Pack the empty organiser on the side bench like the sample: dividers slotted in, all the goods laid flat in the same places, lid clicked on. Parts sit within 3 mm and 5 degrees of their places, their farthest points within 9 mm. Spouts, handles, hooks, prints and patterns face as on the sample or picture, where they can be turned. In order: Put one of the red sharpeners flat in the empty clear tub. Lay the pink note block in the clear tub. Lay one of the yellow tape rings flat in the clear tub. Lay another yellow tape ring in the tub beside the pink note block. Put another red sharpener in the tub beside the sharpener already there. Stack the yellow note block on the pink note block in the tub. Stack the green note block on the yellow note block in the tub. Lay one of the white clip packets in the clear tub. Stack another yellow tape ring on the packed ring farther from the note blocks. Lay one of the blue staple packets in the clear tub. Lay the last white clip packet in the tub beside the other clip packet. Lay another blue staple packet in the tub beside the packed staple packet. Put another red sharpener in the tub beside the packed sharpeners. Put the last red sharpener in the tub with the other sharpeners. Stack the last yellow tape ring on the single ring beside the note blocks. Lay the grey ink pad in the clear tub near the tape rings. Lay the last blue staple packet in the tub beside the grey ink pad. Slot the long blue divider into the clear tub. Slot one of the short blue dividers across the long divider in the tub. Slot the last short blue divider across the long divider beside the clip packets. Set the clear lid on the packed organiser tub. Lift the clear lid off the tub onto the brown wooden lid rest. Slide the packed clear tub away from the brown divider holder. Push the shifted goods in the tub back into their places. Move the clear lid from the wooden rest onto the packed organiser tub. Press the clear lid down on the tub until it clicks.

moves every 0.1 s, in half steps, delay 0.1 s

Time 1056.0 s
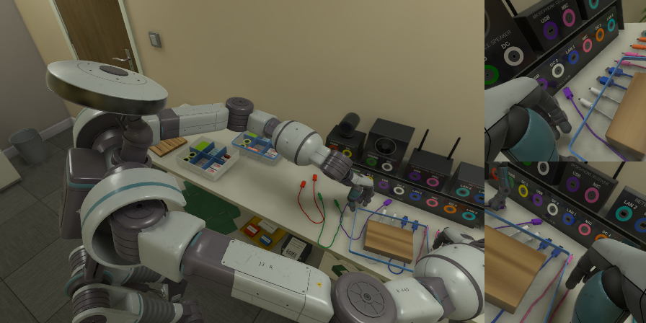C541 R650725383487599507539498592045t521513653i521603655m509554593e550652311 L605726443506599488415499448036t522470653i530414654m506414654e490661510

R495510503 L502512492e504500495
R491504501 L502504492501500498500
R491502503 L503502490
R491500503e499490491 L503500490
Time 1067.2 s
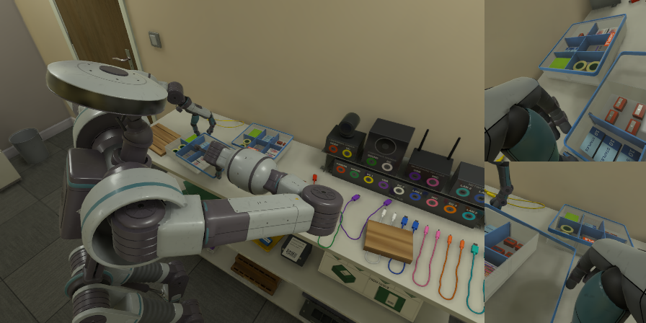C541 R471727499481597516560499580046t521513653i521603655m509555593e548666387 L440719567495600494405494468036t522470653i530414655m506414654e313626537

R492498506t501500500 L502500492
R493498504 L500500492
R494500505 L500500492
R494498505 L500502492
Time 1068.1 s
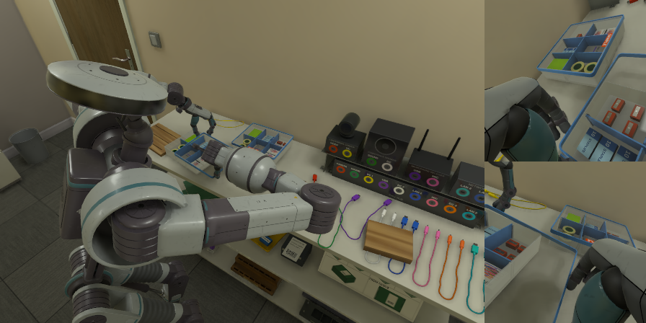C541 R470727500481597516560499580047t519511653i520602655m509555593e548667389 L440718565495600495405494468038t518472653i529413655m506414654e313626537

Rt505503500
R496498505i502503500 L502500494t507496500i501501499
R494494506t505503500 L502496492
R494488506i502503500 L502492492t508496500
R496482505t505504500i502504500 L504486493t509495500
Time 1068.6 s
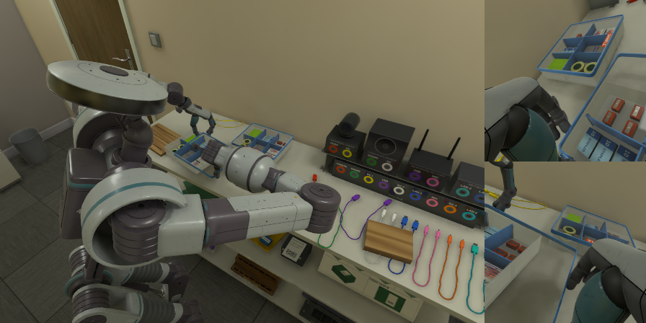C541 R469726500481597515560499580046t520511653i521602654m509555593e548667390 L440718565495600495405493468039t518473653i530413654m506414654e313626537

R496472505501500498500 L504480493497500497500t510494499e492506493
R494462505497500495500t506505500e502466521 L504476493495500496500
R494450505495500494500e499454529 L502472494494500494500t511493499
R493442508494500494500i501504500e498450533 L501470496492500491500t508495500i500499501
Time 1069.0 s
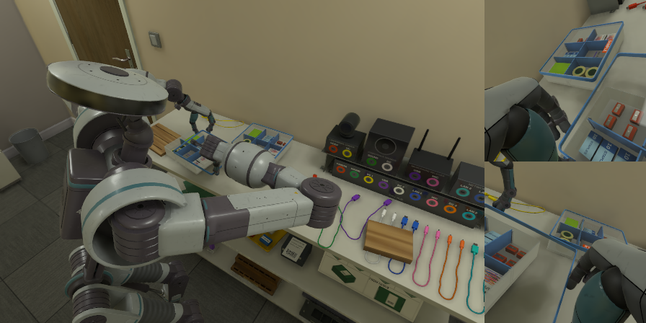C541 R469720500483598514560499580046t520512653i521602654m509555593e548663392 L440713565496600493405494469039t518473653i530413654m506414654e311626536

R494448506494500494500i502504500e496456532 L501474496492500491500t505493499i500501500m500501499
R496456507495500494500t507505500 L504476495494498492500t504490498i500504499m500503499
R496468507497498495500i502504500 L504484495495498494500t505489498i500506498
R496480505497498497500t507504500 L504490493t506490499i500506499
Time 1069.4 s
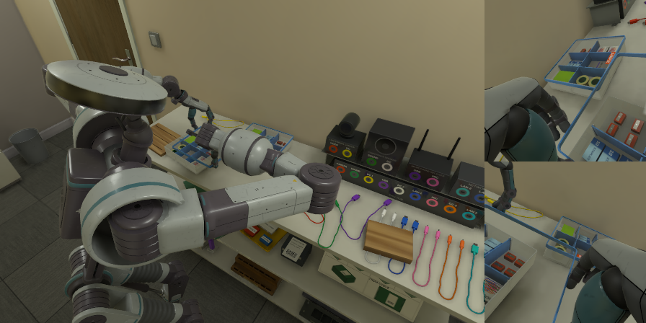C541 R469710500487599510560500580046t521513653i522603654m509555593e548654397 L440708565502599489405498469037t516471653i530412654m506415654e308626533

R496490505 L504496493496500499500t507490499
R498496506500500500500
Ri501504501 Lt508490499
Lt508492499i500505499
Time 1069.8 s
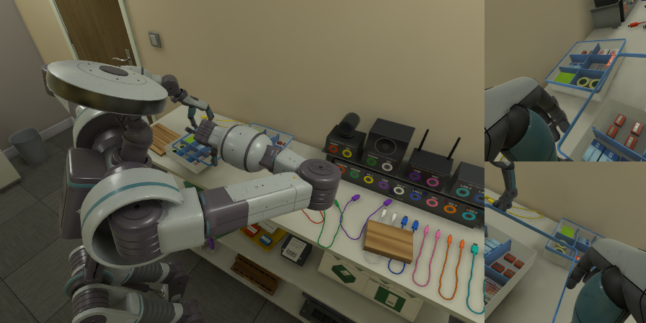C541 R469709500489599509560500580046t522513653i521604655m509555593e548652398 L439707565502599488405498469036t515471653i529412654m506417653e308626533

R499498504 Lt508493499i500504499m500499500
R506498500i501503500 L512498487t508494500i500503500
R519500491 L524500478t508495500
R538500478e520490454 L542500465500498500500t508493500i501504500
R556500467502498501500 L558500453i501504499
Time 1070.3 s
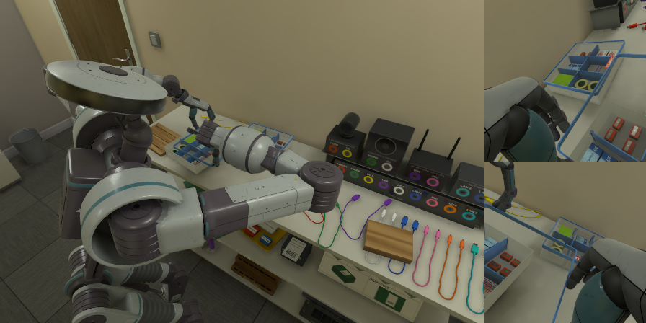C541 R472709498489599509560500580046t521513653i521603655m509555593e549652396 L442707563502599488405498469037t515472653i529412655m506416653e309626534

R574498456502496501500 L573498441500498500500t509494499i501503499e544516541
R584498451 L581500433498496499500t508495500e555524546
R585498447500498500500i501503499 L586498432499496498500t508496500i500502500m500499501
R585502447500496500500e520490389 L584502432t509494500i500504500m500500501
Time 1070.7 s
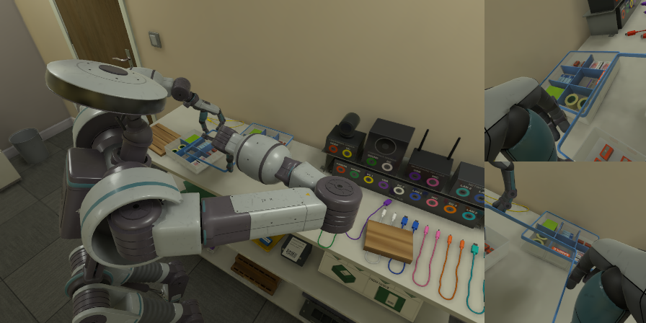C541 R488709488489599509558499582046t521512653i521603655m509555593e555649377 L457708552502599488406498466038t516472653i529412654m506416653e318629541

R587496449e514480387 L586496432501496498500t509492499m500501500
R585498447501498502500e508482387 L586498432
R585500447501498502500e500488391 L586498432500496500500t508494500i501502500m500500499
R585500447500496500500e496486396 L584500430498496499500t507495500i501502499m500499500
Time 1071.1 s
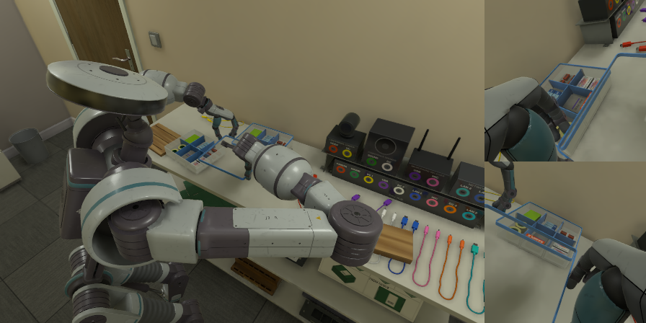C541 R506709476488599509556500583046t521512653i521603654m509555593e558646352 L475707540503599488407499464037t516472653i529412655m506416654e333633552

R587498447t506505500e493482400 L586500432t507497500i501501499
R585498447502498501500i501503501e488484404 L584500432501496498500m500499501
R585498447502496501500e483486405 L584498432501496498500t507495500i500502500
R585498447i501503501e481488413 L584498430498496499500t508492499i500504500m500501500
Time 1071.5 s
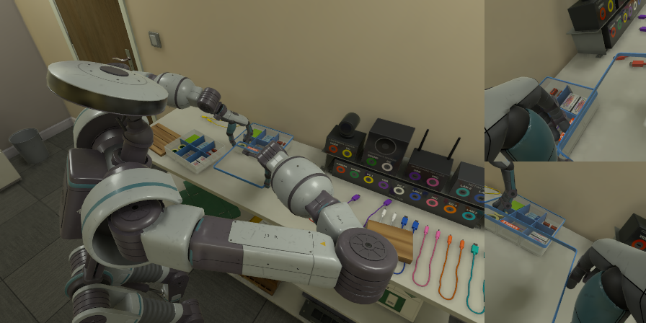C541 R525709464488599509553499584046t521513653i521603654m509555593e556642330 L492707527504599488408499461038t516472653i529412654m506415654e354639561

R585500447500498500500t505504500e480486423 L586498430498496499500t508491499i500505499
R585500447500498500500e479482431 L586500432i500504499
R585498447500496500500 L586498432501496498500t508493500
R585498447t505504501 L584498432t508494500i500503500e627518503
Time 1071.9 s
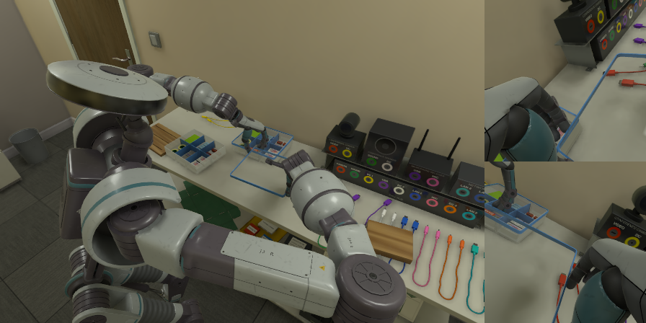C541 R544709452488599508551499586046t521513653i521604655m509555593e552639313 L509708514504599488409498459037t516472653i529412654m506416654e379643566

R585498447502498501500t504504501 L584498432501496498500m500499500
R584500446502496501500 L584498432t508495500i501502500
R584500446i501502499 L584498432499496498500t507496500
R585498449500496500500e483490466 L586498432t507497500i501501500e618514478
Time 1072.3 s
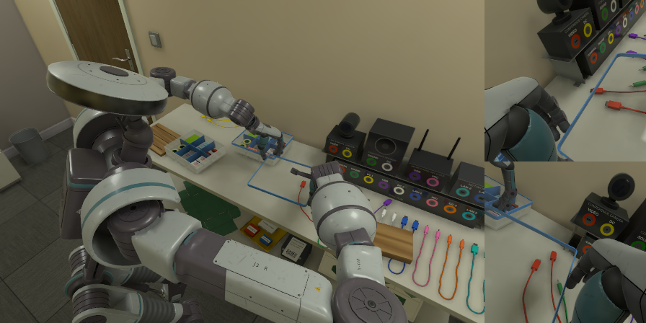C541 R562709440488599508549499587045t521513654i521604655m509555593e547638300 L527707501504599489410499457038t516472653i529412655m506415654e404647565

R585500449t505504500e485490473 L584500432500496500500m500499500e620510472
R585498449502496501500e487496475 L584498432501496498500t506497500e615510466
R585500447 L584500432501496498500e610510463
R585498447500498500500 L584498432
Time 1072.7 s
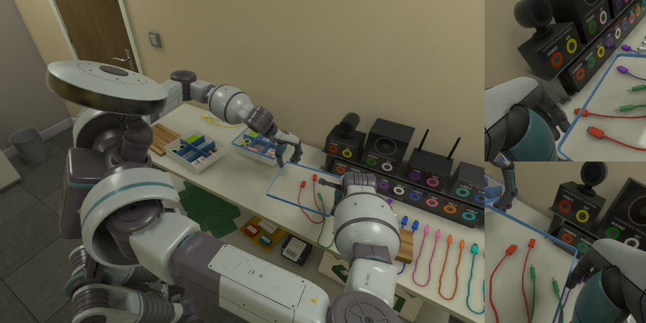C541 R581709428487599508546499589045t521513654i521604654m509555593e543636293 L544708488505599489411499455039t516473653i529412655m506414654e428650560

R584500446500496500500t505504499 L584498432501496498500t507496500
R583500448t505503499 L584498432499496498500e600508447
R585500449500498500500i501501501 L584498432499496498500e597504444
R585498449500496500500 L586496432e594504439
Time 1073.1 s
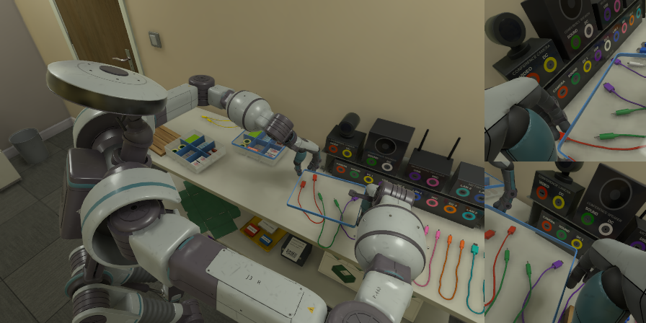C541 R599709416487599508545499590046t521513653i521604654m509555593e541638291 L561708475505599489412499452039t516473653i530412655m506414654e449652550

R583500448 L584500432501496498500e588506437
R585500449501498498500 L583498434501496498500t507495499i500502499m500501500e586504432
R585500449501496498500t504504501 L584498432499496498500e583502429
R585500449 L584496432499496498500t508495500i500503499e579502426
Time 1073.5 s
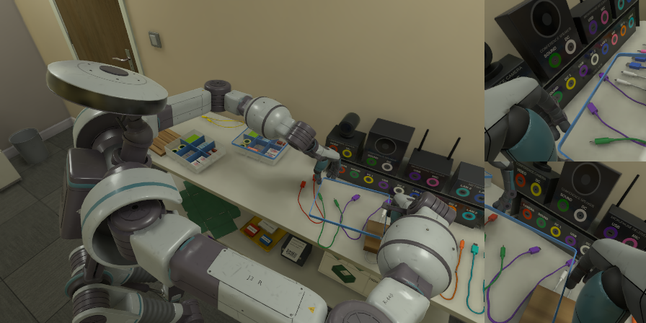C541 R618709405487599508542498591046t521513653i522603655m509555593e542640292 L578708462505599489413499450038t516472653i529412654m506414654e467653537

R583500448500496500500 L583498434501496498500t508492500i500505500m500501500e574502422
R582500450 L583500434501496498500t509488498i500507499m500502499e571500419
R577504455500498500500 L578502438t508487498e561502423
R567512460500498500500 L568510443499496498500t508490499i500505499m500501500e553506429
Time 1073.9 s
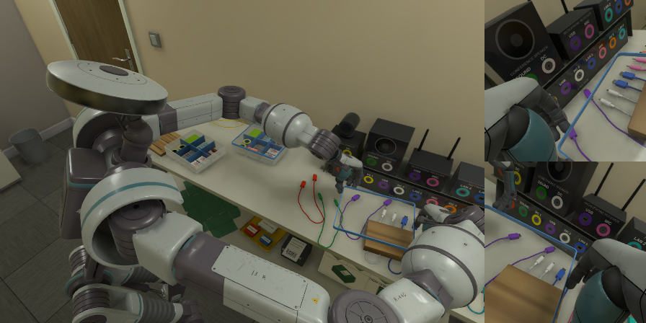C541 R636709393487599508540498592046t521513653i521604655m509555593e545642298 L595708449505599490415499448036t516471653i529413655m506416654e483653522

R556518469 L556516453t508493499i500504499e542508440
R541528477498498499500 L543526463t508494500m500499501
R525536487i501501500 L531534474t507495500i500502500
R514542496 L518542483t507496500m500499500
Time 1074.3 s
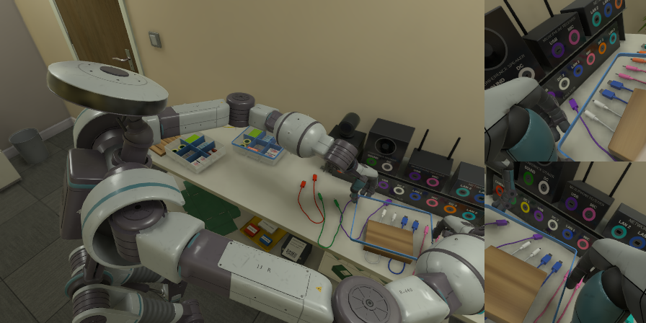C541 R648714385486599508539498592046t521513653i521604655m509555593e549646306 L606712441505599490415499447037t516471653i529412654m506416654e492654509

R506544502501498498500 L510544488499498498500t507497500i500501500m500499500
R499542504 L504538493t506497500m500499500
R496532505500500500500e500508506 L502530494t506497500m500499500e500510494
R496520505i501501499 L502518494t506497500i501500500
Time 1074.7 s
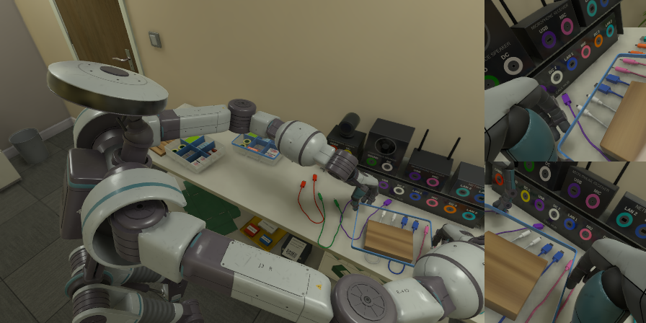C541 R649723385487599508538498592046t521513653i521603655m509555593e549651310 L607721440506599489416499446038t516472653i529412655m506415654e492660506

hold
Rt504503500 L502502494i500502500
Lt507496500i500503499
Lt507495500
R496500505
R498504506i500501501 L501500496t507494500m500501500
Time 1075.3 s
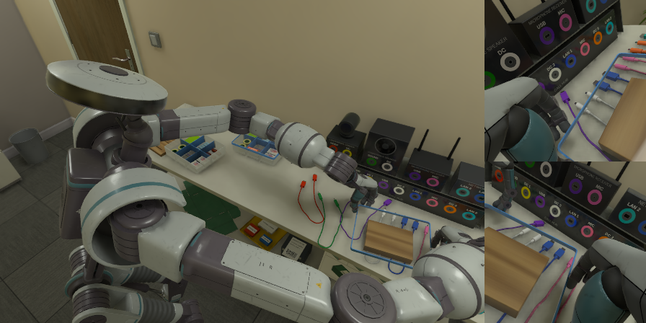C541 R649724385487599507538498592046t521513653i521603654m509555593e550651310 L607723440506599490416500446038t516472653i529412654m506415654e492660505

R498508506 L501506496t507493499i500503500
R498514508499498502500i500500501 L501512498t507493499
R498518508 L501516498498498501500t507494500
R498518508499500502500t504503499 L501516496t507496500i500503499
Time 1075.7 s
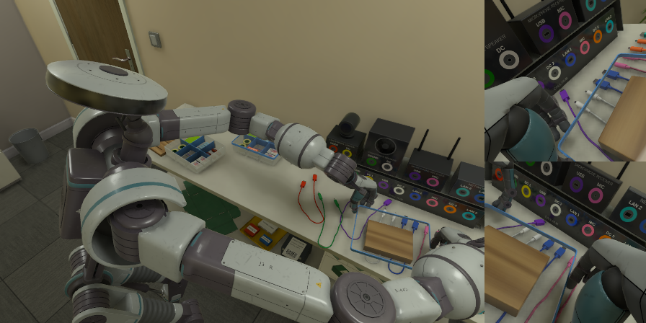C541 R649726385487599507538498593046t521513653i521603655m509555593e550652312 L607725440506599489416500446037t517471653i530411655m506415654e492661506

R496516505499500502500 L502514494t507497500
R497510503i501501500 L502508494500500500500t506497500i500502500m500499500
R497506503 Lt506497500
L501500496i500502500
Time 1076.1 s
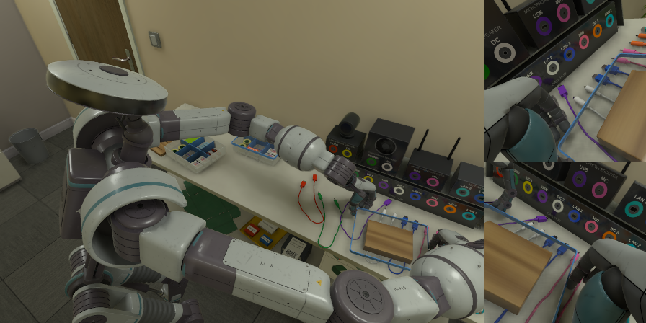C541 R650729385486599507537499593046t521513652i521603655m509555593e550654313 L607728440505599489416498446038t517472653i529412654m506415654e492663505

Rt504503501 L503500497
Lt506497500i500501500
hold
Ri501501500 Lt505498500
hold
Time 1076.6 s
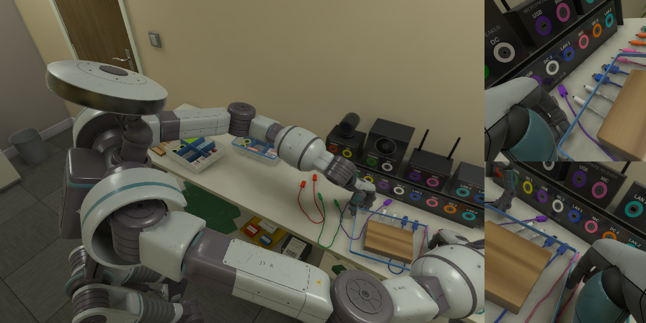C541 R650729385486599507537499593046t521513653i521603655m509555593e550654314 L607728440505599489416498446039t517472653i529412655m506415654e492663505

hold
R499502502 L501498498
R501502502 L499498502t506497500i500502499
R504500501 L499500504
R506500502 L499500504t504496499
R508498500 L498498506t503495499i500502500m500501500
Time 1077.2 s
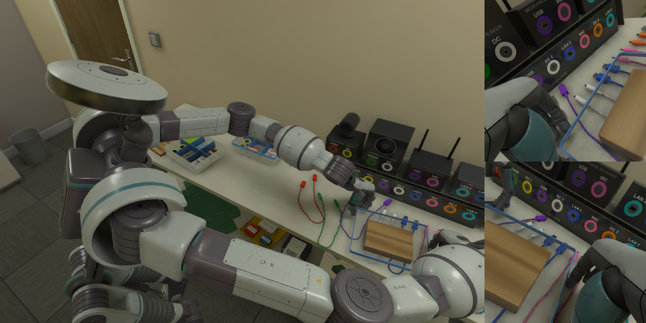C541 R650729385486599507537499593045t523513653i522604655m509555593e550654314 L606728441505599489416498446037t520471653i529413654m506415654e491663506

R506498500i499499500 L498496508t502494499i500503500
R507494498500500500500 L498494508t501493499i500505499m500502499
R505488497t498499500 L498488506i500503499
R504476499t497498500 L499476502t500499500i500501500m500499500
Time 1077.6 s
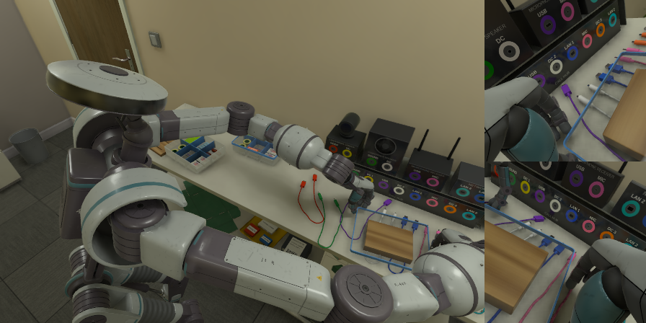C541 R652728385485599507537499593043t525515653i521603655m509555593e551654316 L606727443505599489416498446029t522465652i529416654m506416654e491663507

R502466499 L500468500t500502501i500499501e503478505
R501464498 L500466500t500506501i500497501m500497501e505476504
R499470498t499499500 L498472501e503482503
R500484500 L498484499
